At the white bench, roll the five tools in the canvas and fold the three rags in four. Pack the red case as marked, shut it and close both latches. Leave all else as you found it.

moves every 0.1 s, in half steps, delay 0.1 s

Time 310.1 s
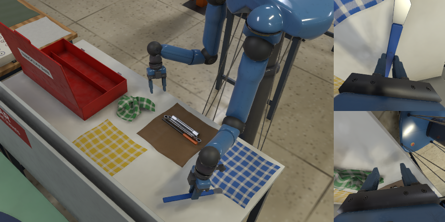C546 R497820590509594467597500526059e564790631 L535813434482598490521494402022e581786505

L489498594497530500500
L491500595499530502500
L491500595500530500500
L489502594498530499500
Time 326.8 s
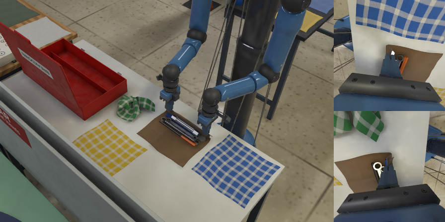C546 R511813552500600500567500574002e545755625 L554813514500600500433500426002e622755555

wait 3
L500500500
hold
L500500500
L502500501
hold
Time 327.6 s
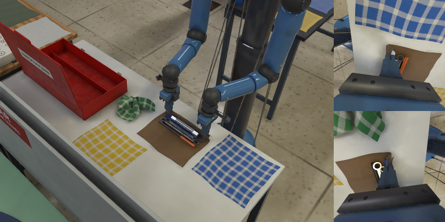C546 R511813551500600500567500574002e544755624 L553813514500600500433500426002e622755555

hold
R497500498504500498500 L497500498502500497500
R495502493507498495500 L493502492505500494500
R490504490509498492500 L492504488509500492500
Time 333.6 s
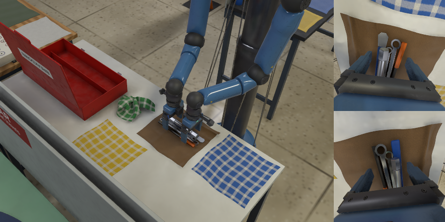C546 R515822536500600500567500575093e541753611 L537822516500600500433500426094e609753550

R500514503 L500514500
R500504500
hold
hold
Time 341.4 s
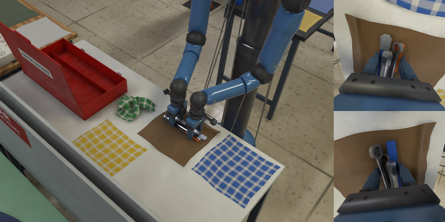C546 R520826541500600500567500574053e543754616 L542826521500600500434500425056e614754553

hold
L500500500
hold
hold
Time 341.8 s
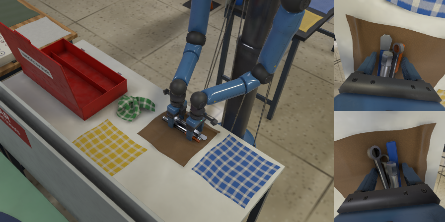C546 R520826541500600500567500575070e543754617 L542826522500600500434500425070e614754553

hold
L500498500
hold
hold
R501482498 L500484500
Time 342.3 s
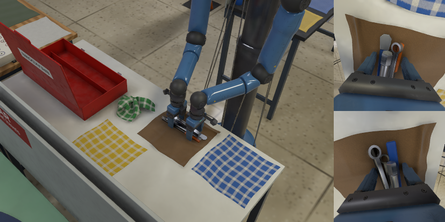C546 R520826541500600500567500574070e543754617 L542826521500600500433500425070e614754553

R501464498 L500466500
R502452501 L500452500
R503448502498500499489 L500446503500502500492
R507462513488498498500 L508462516
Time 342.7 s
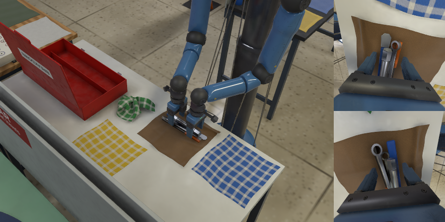C546 R520819541500600500567500574070e543754617 L542819521500600500434500425070e615754553

R510480526477498497478 L515486532500500500484
R514490534471498498500 L519498541
R517494537470496499467 L519498541500500500491
R517494537470496499500 L520500539
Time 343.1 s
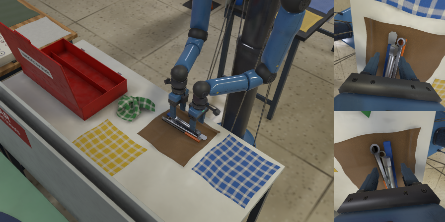C546 R522813546502599485566510575055e547755630 L545814527500600500433500426054e619755555

R517494534468498498486 L520500539500500500494
R520498529470496499500 L517502534
R526502526470494502492 L514504527500500500496
R534508522469494506500 L511506519
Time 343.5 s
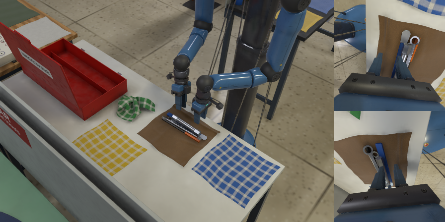C546 R527812553503593463564527572026e555753649 L549814536500600499433500426039e626755558

R540512517470494509492 L507510511500500500496
R543514514473494509500 L504510508
R543516514473494509496 L502510507500500500497
R538514513473494509500 L503510505
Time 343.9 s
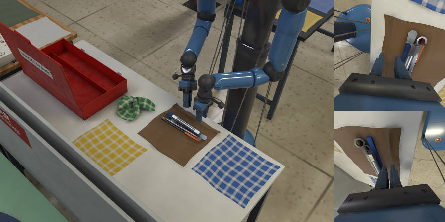C546 R535815557501582443558546567010e558748665 L551816539500600499433499426031e628755558

R534512512475494508495 L503510505
R531508509479496507500 L502508504
R525506507483496505500 L502506504
R515504504
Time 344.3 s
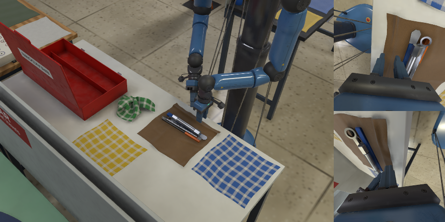C546 R543817560498570429552561559000e552744674 L551818540500600499433499426028e629755559

R504500501497500500500 L502500501500500500497
L501500498500500500497
hold
hold
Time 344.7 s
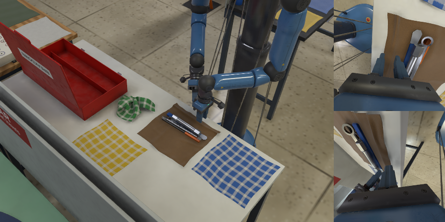C546 R545818560498567426551564557000e550743676 L551819540500600499433499426028e629755559

L499498502500500500497
hold
hold
hold
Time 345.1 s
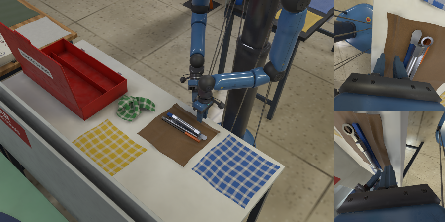C546 R545818560498567426551564557000e550743676 L551819540500600499433499426025e629755559

L501514498
L500528497503500500500
L497534498
L498530499
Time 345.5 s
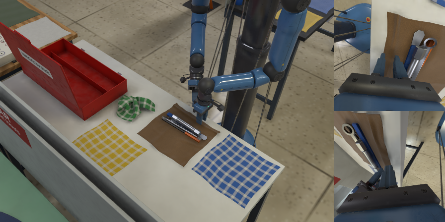C546 R545818560498567426551564557000e550743676 L551823540500600500433500426025e628755559

L498518499
hold
R500500500
hold
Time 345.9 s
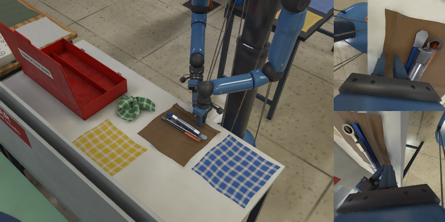C546 R545818560498567426551564557000e550743676 L551826540500600500433500426025e627755558

hold
L500502500
L500504500
L500506500
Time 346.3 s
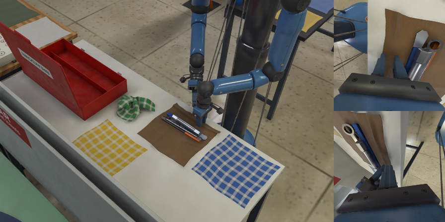C546 R545818560498567426551564557000e550743675 L551827540500600500433500426025e627755558

L500506500500500500496
hold
L498504499500500500490
L498504499500500500496
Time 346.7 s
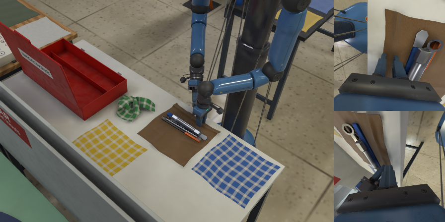C546 R545818560498567426551564557000e550743675 L551827540500600500433500426016e627755558

L500506497500500500492
L500506497500500500492
L500504497500500500495
L500504497
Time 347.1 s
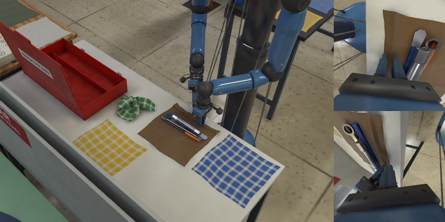C546 R545818560498567426551564557000e550743675 L550827539500600500433500426018e627755558

L500506497
L500506497500500500503
L500506497500500500496
hold
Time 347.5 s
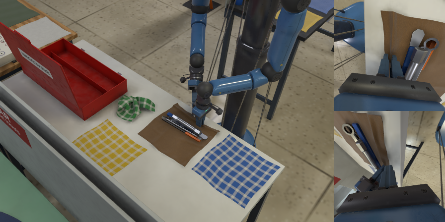C546 R545818560498567426551564557000e550743675 L550827539500600501433500426010e626755558

L500504497500500500495
hold
L500504497
L500506497
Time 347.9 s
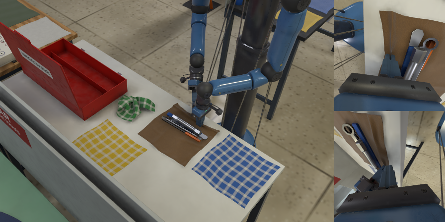C546 R545818560498567426551564557000e550743675 L549827538500600501433500426003e626755558

hold
hold
L500496497502500497500
L498492496506500492500
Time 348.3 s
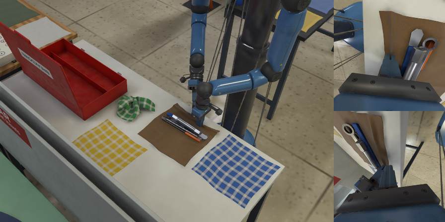C546 R545818560498567426551564557000e550743675 L549826538500600501433501426003e626755558

L495488493507498491500
L493482492509498489500
L492482491512500489500
L490484487512500489500
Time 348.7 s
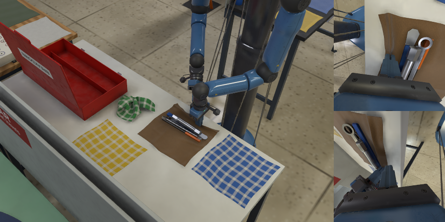C546 R544818560498567426551564557000e550743676 L548823537507599508434511426003e620755556

L488484486512500489500
L487486487513500490500
L488488486512500489500
L488490486510500490500
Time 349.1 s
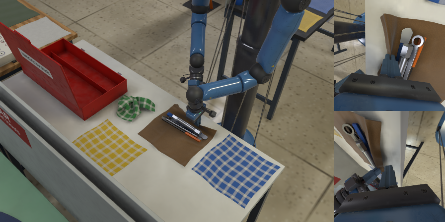C546 R545818560498567426551564557000e550743676 L546820534516597517435523427003e612754553

L487492487509500492500
L488492486509500492500
L490494487508500493500
L492496491504500495500
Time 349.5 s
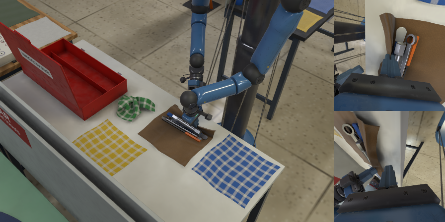C546 R544818560498567426551564557000e550743676 L543818530522595524437533429003e603751548

hold
L498498499500500500500
hold
hold
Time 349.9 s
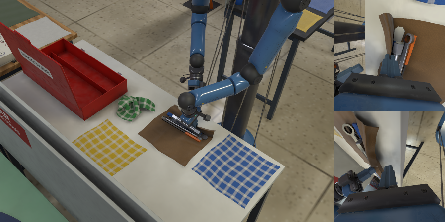C546 R544818560498567426551564557000e550743675 L542818530523594525438534430003e601750547

hold
R502506497503504505500
R503508490504508511500
R502508481503512512500
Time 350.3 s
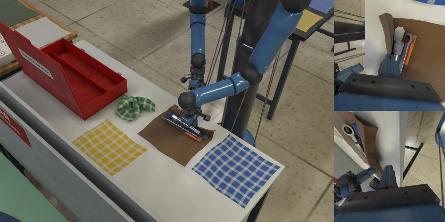C546 R545819560495568427550565557000e548744675 L542818530523594525438534430003e601750547

R502510478503516515500
R503508477502518520500
R502504481502514517500
R500500490501508508500
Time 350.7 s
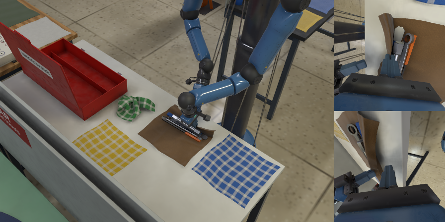C546 R546821555478568430548570553000e537747667 L542818530523594525438534430003e601750547

hold
hold
hold
R500500500
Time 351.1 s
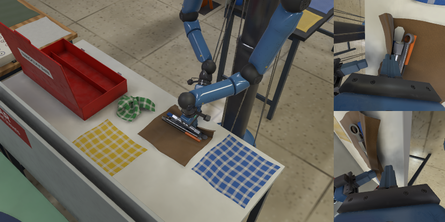C546 R545821554475568431548571552000e535748664 L542818530523594525438534430003e601750547

hold
hold
R499502494
R497504490502502501500
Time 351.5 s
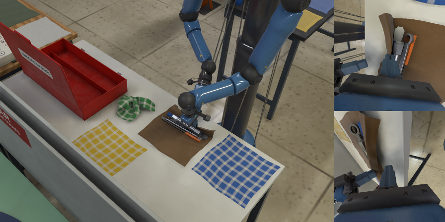C546 R545821554475568431548571552000e536748664 L542818530523594525438534430003e601750547

R495506483
R495506478503502502500
R496508476503504502500
R494508475503504502500
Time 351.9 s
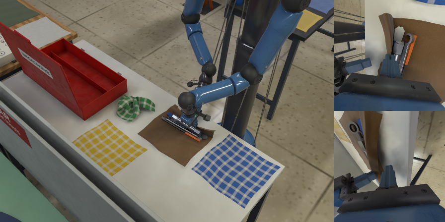C546 R544822550473568432547571553000e538750660 L542818530523594525438534430003e601750547

R493508477505504504500
R495506478505506504500
R492504478503508505500
R490502477505508507500
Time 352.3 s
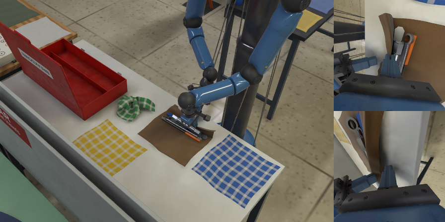C546 R543824545468570436548570553000e540752654 L542818530523594525438534430003e601750547

R489500478
R487500482502502501500
R486500486
R489498488
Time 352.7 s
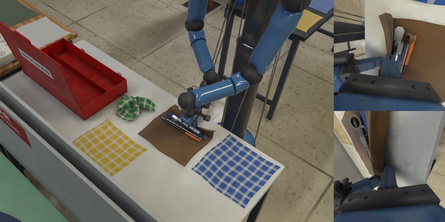C546 R540824540465570438548570553000e543753649 L542818530523594525438534430003e601750547

hold
hold
R500500500 L500500500500500500519
hold
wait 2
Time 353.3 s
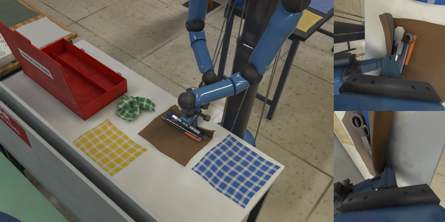C546 R539824539465570438548570553000e543753648 L542818530523594525438534430003e601750547

hold
hold
hold
hold
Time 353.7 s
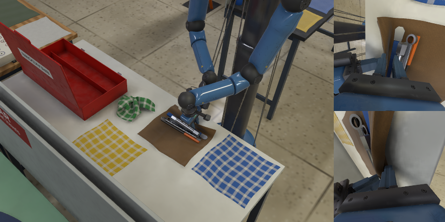C546 R539824539464570438548571553000e543753648 L542817530523594525438534430021e600750547

hold
hold
L498488496500500500505
L496472489502500501512
L491458480499500504500
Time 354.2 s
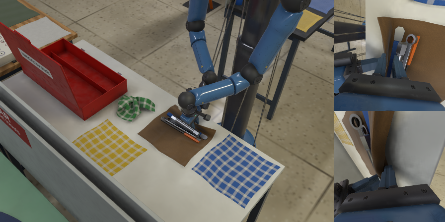C546 R539824539464570438548570553000e543753648 L542816529523594525437534430022e600750546

L489454468495500506522
L492458455486500512500
L494466444478500518512
L495470439475500521500
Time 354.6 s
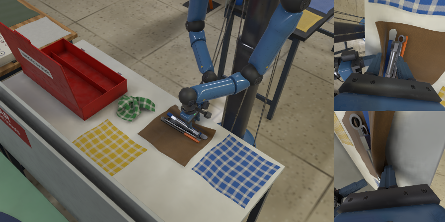C546 R539824539465570438548570553000e543753648 L540807522518596520436527428044e601750546

L493472441477500520505
L495476452482500516500
L496482466487502513500
L498492480
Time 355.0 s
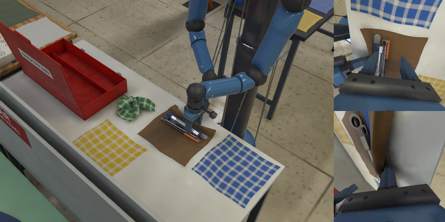C546 R539824539465570438548570553000e543753648 L538801510503600504433505426060e606752546

L499498494497500500500
hold
hold
R498494499 L495504496500500500497
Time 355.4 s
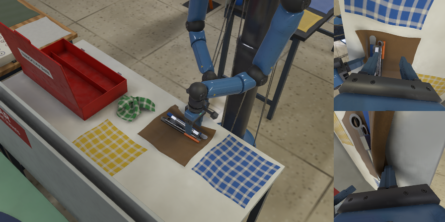C546 R539824539465570438548570553000e543753648 L538800507500600500433500426060e607752546

R498490499501500498500 L490508490500500500490
R498488499 L484510485
R497484498504498498500 L481510482500500500484
R495484496 L479510481
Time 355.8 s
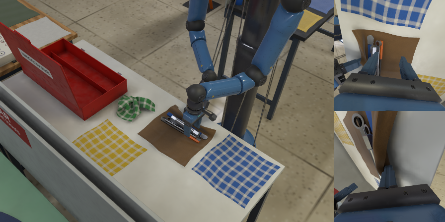C546 R539823539465571439548570553000e544753648 L536801505500600500433501426057e604751545

R495484496501500498500 L479510481499500502496
R495484496 L478510483
R495486496 L477508484499500502496
R494486495 L476508486
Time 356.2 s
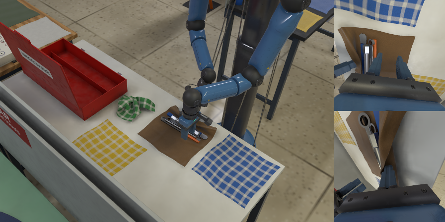C546 R538819538466572440549568554000e544753649 L531804501500600500433500426040e600749542

R492486494 L474508487500500500497
R492490494 L474508487
R489492494 L474508484500500500497
R488494493 L476508486
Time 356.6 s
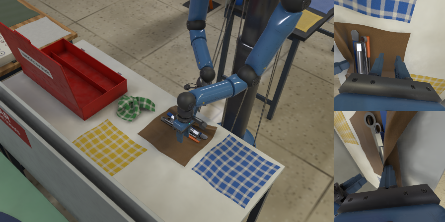C546 R536816537466572440549568554000e545753649 L526806498500600500433500426033e594747539

R488496490 L476508486
R488496490 L474508487
R488498490 L476510488499500502497
R486500489 L478510490
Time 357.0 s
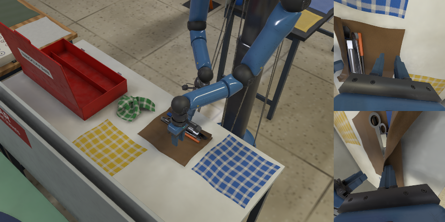C546 R533815535466572440549568554000e546753648 L520808495500600500433500426030e588743535

R486502489 L478508493
R489502491 L481508495
R492502494 L487506494
L494502498
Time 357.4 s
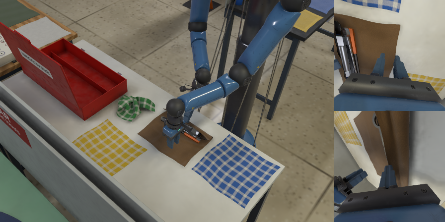C546 R530816533466572440549568554000e547754646 L515810493500600500433500426027e584740533

hold
L502500501
hold
hold
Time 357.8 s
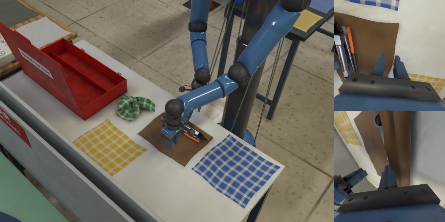C546 R530816532466572440549568554000e547754645 L514811493500600500433499426027e583739532

hold
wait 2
R500500500498496496500 L499508502
R499500502495492493500 L498518503
R499498504492488491500 L496526502
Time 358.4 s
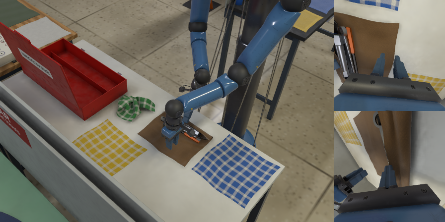C546 R530816532468572439549568555000e547754646 L514812493500600500433500426027e583739532

R499498504490486490500 L496530502501498498500
R499498504489486488500 L495532503
R500498503489486488500 L495532503
R501498506489486488500 L498534503
